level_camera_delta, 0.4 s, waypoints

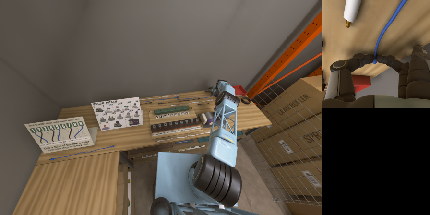R 671 995 956, 19 92 34, -64 -15 76, 6, tips 0 -19 158, 30 107 171, 0 11 160, -30 101 173. Base. Head 3 53. Camera 1004, 0 80 60, 100 0 0

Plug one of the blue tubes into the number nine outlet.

R501489499500500500494t500516489i500501500m500477485r500494503 B500500500
